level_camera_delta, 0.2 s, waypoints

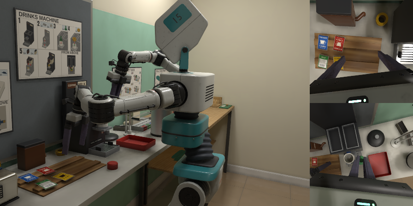R -223 240 1481, -26 96 13, 71 10 70, 14. L -353 409 1197, -17 98 5, 27 0 96, 128. Base. Camera 508, 1 16 99, 100 -4 0

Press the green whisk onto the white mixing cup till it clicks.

R480514453511472504486 L500500500500500500500 B500500500
